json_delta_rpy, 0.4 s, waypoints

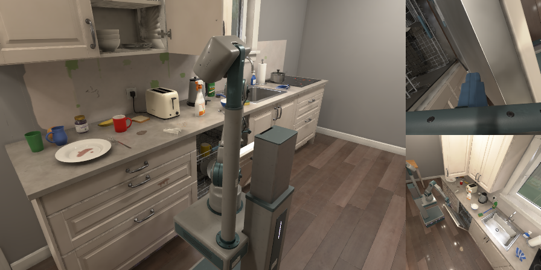R 327 -412 799, 16 -6 -99, -92 36 -17, 0. Base. Camera -464 672 1508, 64 -65 -40, -72 -70 -1

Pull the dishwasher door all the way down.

{"arm": {"position": {"x": -42.2, "y": 1.2, "z": -19.4}, "rotation": {"roll": 0.1, "pitch": 0.2, "yaw": 0.0}}}
